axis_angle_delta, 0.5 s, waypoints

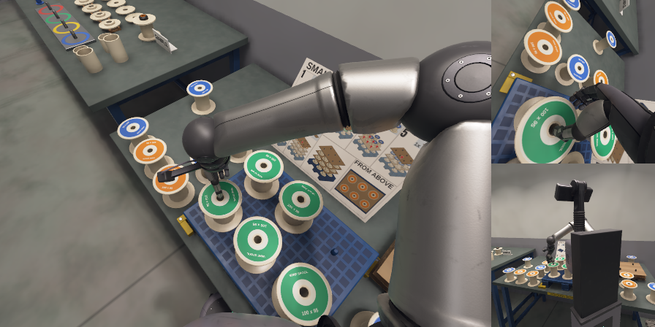R 379 86 172, -30 -17 -94, 92 23 -33, 53, tips 13 6 104, 17 71 105, 4 71 106, -10 71 102. Base. Camera 123 4 634, 57 4 -82, 7 -100 0

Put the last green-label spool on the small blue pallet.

position: 0.3 -2.4 15.5; rotation: -0.01 -1.00 -0.05 0.8; gripper: 5.2; thumb: 0.0 0.2 0.0; index: 0.0 0.0 0.0; middle: 0.0 0.0 0.0; ring: 0.0 0.0 0.0
base: 0.0 0.0 0.0
